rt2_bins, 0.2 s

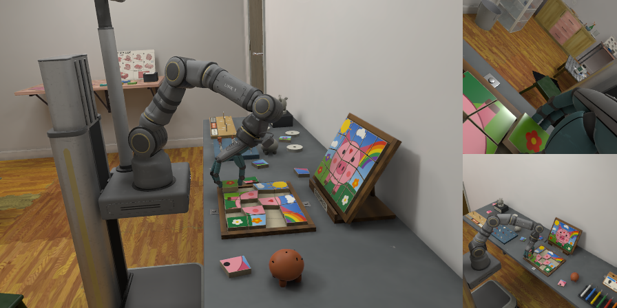R 306 -289 38, 0 -2 -100, -100 5 0, 38, tips 13 14 104, 20 64 105, 5 64 105. Base. Camera 260 -1147 420, 6 94 -33, 100 -8 -5

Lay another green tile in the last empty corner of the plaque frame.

0 128 128 126 128 128 128 183 128 128 128 128 128 128 128 128 128 128 128 128
